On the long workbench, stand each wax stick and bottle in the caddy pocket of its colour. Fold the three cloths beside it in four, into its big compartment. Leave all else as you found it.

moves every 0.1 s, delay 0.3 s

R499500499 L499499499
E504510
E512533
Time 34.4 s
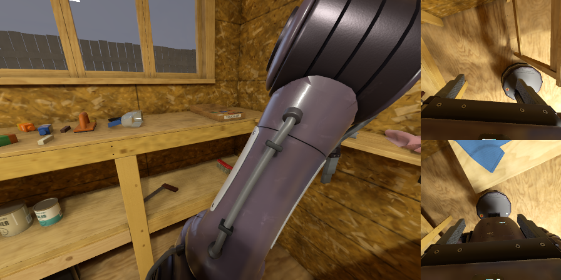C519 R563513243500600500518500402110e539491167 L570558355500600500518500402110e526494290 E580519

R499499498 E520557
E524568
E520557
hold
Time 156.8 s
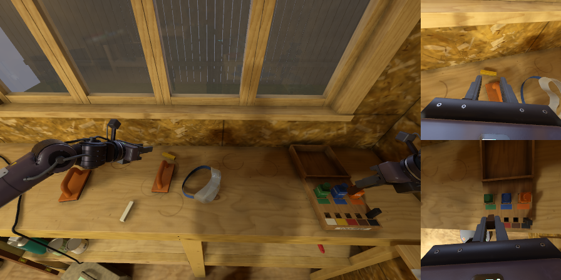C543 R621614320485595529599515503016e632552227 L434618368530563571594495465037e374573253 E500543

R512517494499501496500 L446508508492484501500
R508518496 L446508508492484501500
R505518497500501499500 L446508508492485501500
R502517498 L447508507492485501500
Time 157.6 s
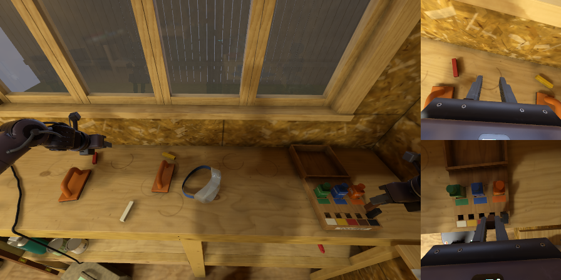C543 R635628314500597526600501498016e631551223 L386625376496579561599495513034e376573260 E500543

R499509499 L470517503496492501500
R499506498 L480517501497494501500
R500504498 L489515500499496501500
R500503498 L495510499500498501500
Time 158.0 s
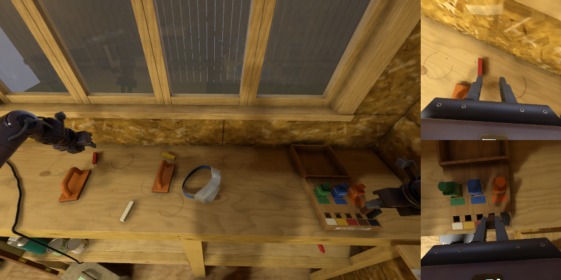C543 R636635314500597526600500498016e632551224 L365631379485585550594498533034e381574269 E500543

L497505498
hold
R500499499
hold
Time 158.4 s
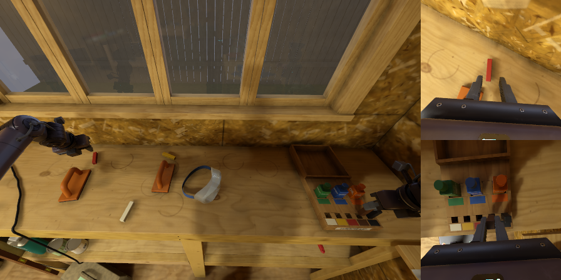C543 R636637314500597526600500498016e632551224 L359637380481586547592500539034e384576273 E500543

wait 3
R501499499 L501499499
hold
L501499498
hold
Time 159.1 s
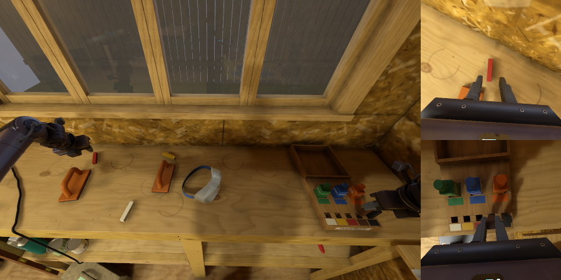C543 R636637314500597526600500498016e631551224 L359638380480586547592500539034e384576273 E500543

hold
L500500499
R500500499 L499502499499500499500
R500501499 L499506499
R500501498 L500508500499500499500
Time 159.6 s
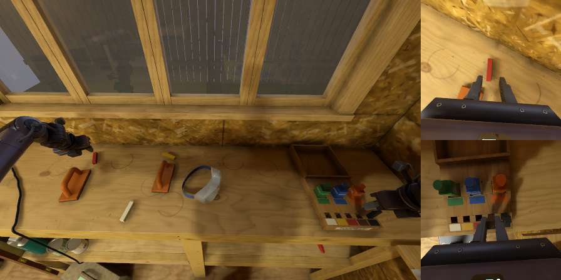C543 R636637314500597526600500498016e631551224 L359638380480586547592500539034e384576273 E500543

R500501498 L499511500498500499500
R500501498 L498514500498500499500
R500503498 L498518500498499499500
R500504498 L497519500497499499500
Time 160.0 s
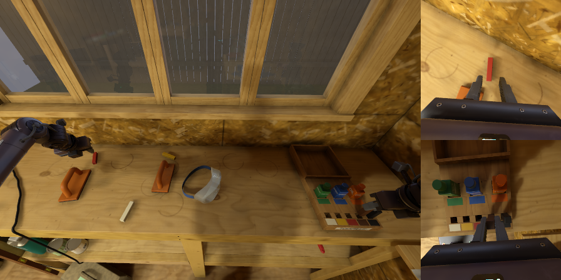C543 R636638314500597526600500498016e632551224 L359641380481587545592499539034e385576274 E500543

R500505499 L498518501
R500507499 L499516502499500500500
R500508498 L499514501499500500500
R500508498 L498511501
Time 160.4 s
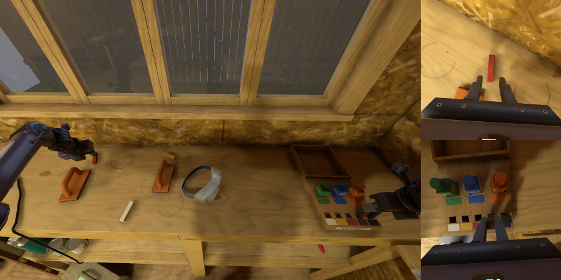C543 R636639314500597526600500498016e632551224 L358648381483589541592499540034e390577280 E500543

R499508499 L499509500
R499507499 L500507500
R500505499 L499505500
R500504499 L500504500
